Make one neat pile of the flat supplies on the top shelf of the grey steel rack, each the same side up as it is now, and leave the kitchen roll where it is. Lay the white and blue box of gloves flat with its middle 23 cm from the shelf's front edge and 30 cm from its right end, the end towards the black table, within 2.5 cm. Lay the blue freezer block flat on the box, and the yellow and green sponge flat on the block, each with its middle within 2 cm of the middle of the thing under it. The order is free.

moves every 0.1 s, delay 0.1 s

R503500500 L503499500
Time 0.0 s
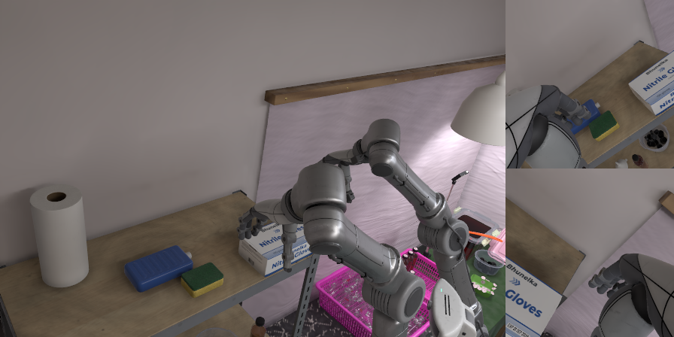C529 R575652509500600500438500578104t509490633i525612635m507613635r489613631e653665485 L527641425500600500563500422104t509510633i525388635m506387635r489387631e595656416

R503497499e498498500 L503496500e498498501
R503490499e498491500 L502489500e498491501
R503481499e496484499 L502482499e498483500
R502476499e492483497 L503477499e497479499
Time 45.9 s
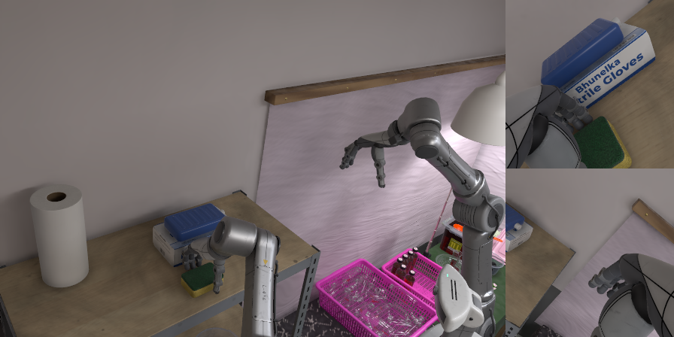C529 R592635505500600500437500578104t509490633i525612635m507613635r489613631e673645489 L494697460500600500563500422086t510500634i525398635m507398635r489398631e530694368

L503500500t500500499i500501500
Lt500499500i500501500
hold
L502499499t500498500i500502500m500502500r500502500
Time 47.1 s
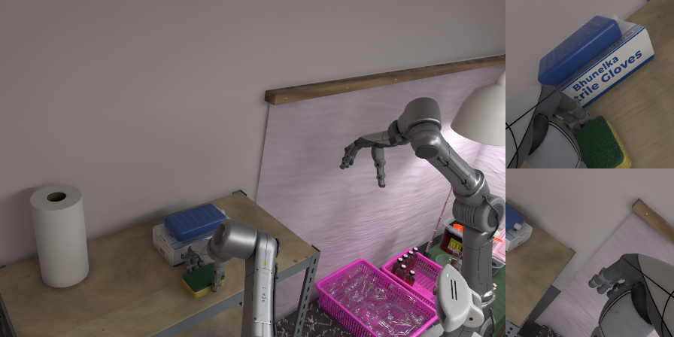C529 R593635505500600500437500578104t509490633i525612635m507613635r489613631e673645489 L494698460500600500563500422058t513486634i525412635m507411635r488414631e530694368

L502495499t501488499m500504500r500504500
L502492500t500489499i500507500m500505500r500505500
L503487500t500490499m500505500r500505500
L503483500t500490499i500507500m500505500r500505500e503490506
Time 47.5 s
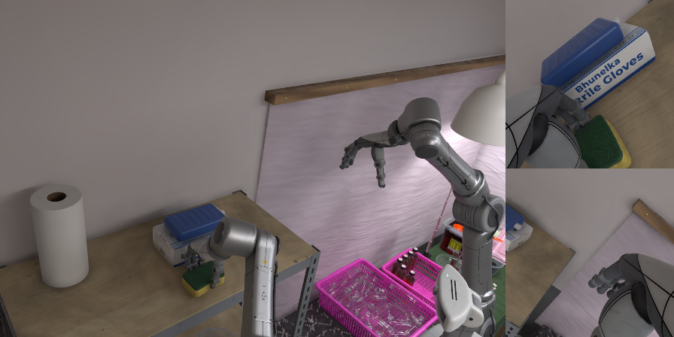C529 R592635505500600500437500578104t509490633i525612635m507613635r489613631e673645489 L494696460500600500563500422049t513481634i525417635m507415635r488416631e530693368

L503485500t500490499m500504500r500505500
L503490500t500492499r500505500
Lt500494500i500504500r500505500
Lt500496500i500503500r500505499
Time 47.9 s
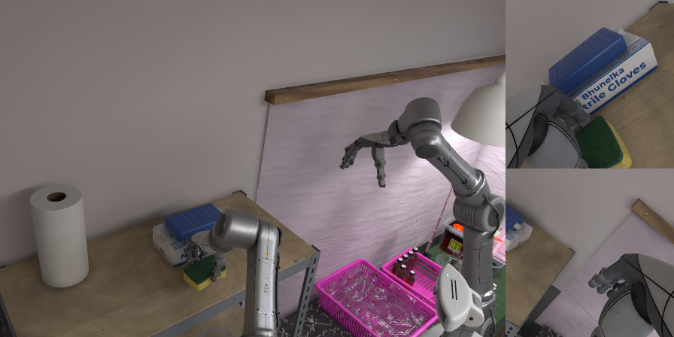C529 R593635505500600500438500578104t509490633i525612635m507613635r489613631e674645489 L494691460500600500563500422045t514480634i525419635m507417635r488419632e531690370

L501499499i500502500
Lt500496500m500502500
Lr500504500
L504497500
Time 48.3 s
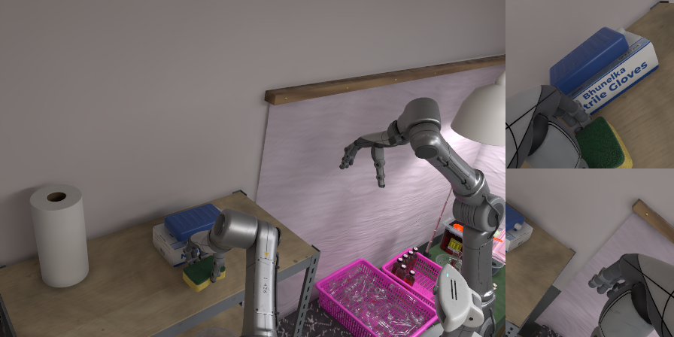C529 R592635505500600500437500578104t509490633i525612635m507613635r489613631e674645489 L494691460500600500563500422048t513483635i525419636m507418635r488421631e531690370

L504492500t501495500
L504486501i500501500
L504478505500501500500t501495499
L505472511500502500500t501495499
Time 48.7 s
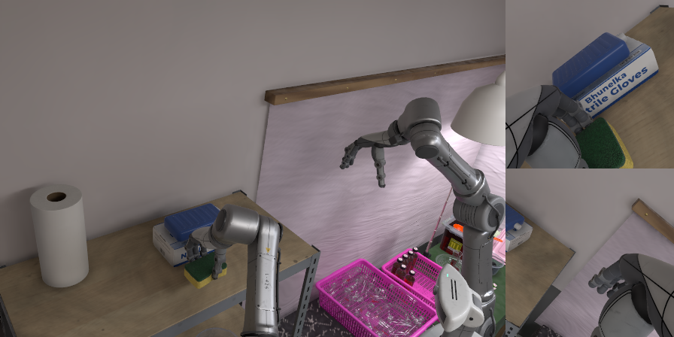C529 R593635505500600500438500578104t509490633i525612635m507613635r489613631e674645489 L494685460501600500562500422050t513484635i525418636m507418636r488422632e532687373

L505467520500502501500
L504465528500502501500e509473537
L501470535e511474543
L498476540500502501500e510478547
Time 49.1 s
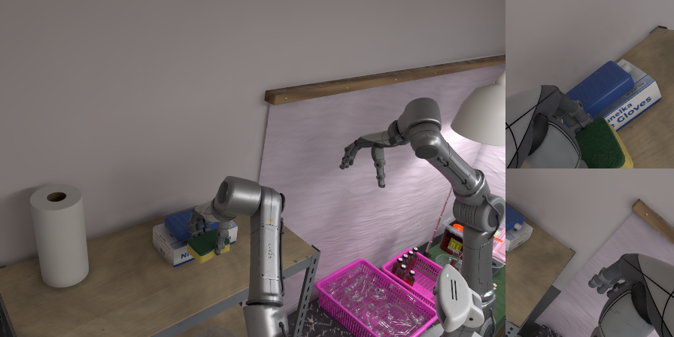C529 R592635505500600500437500578104t509490633i525612635m507613635r489613631e674645489 L494673470500600500560500420050t513485634i525418636m507418636r488422632e534679384

L494485542
L491492542500502500500
L490497538
L491500534501501501500
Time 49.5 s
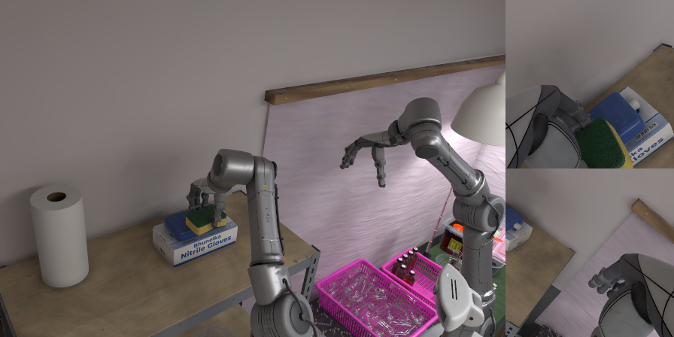C529 R593635505500600500437500578104t509490633i525612635m507613635r489613631e673645489 L490667488501600499558499418050t513485634i525418636m507418636r488422632e537672405

L492501528501501501500
L495501523501501501500
L498505516
L500509508500500501500
